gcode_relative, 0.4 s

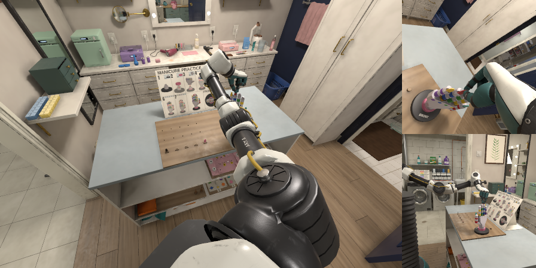R 392 -733 253, -22 -12 -97, -14 -98 16, 0, tips 15 41 123, 17 52 125, 6 45 63, -10 43 56, -22 42 51. Base. Head -48 46. Camera 54 -65 677, 45 -51 -73, -74 -67 1

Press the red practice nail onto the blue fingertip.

G91 G1 X1.3 Y0.6 Z-1.8
